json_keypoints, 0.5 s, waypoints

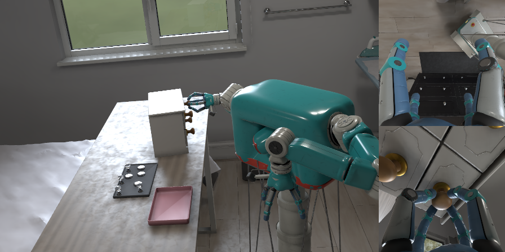R -122 -773 178, 82 -58 0, -12 -17 98, 29, tips 0 -21 122, 21 0 122, 0 21 122, -20 0 122. L 378 254 253, 0 1 -100, 0 -100 -1, 126, tips 0 73 123, 73 0 123, 0 -73 123, -73 0 123. Base. Camera 1277 1009 1065, -56 -72 -41, -76 65 -11
{"right": {"points": [-219.5, -703.1, 177.9, -118.8, -768.5, 154.2, -124.6, -776.7, 201.6], "thumb": [0.0, -21.4, 122.2], "index": [21.2, 0.0, 122.4], "middle": [0.0, 20.6, 121.9], "ring": [-20.4, 0.0, 122.2]}, "left": {"points": [378.4, 252.9, 373.2, 378.4, 180.6, 252.7, 378.3, 326.7, 253.6], "thumb": [0.0, 72.7, 123.1], "index": [72.8, 0.0, 123.1], "middle": [0.0, -72.8, 123.1], "ring": [-72.8, 0.0, 123.1]}, "base": [0.0, 0.0, 0.000]}

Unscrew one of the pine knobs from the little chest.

{"right": {"points": [-221.0, -700.8, 176.4, -108.5, -750.0, 162.6, -138.4, -791.3, 192.3], "thumb": [0.0, -26.8, 122.5], "index": [26.6, 0.0, 122.6], "middle": [0.0, 25.9, 122.1], "ring": [-25.9, 0.0, 122.5]}, "left": {"points": [378.6, 253.1, 373.0, 378.6, 180.7, 252.7, 378.5, 326.8, 253.4]}, "base": [0.2, 0.0, 0.000]}
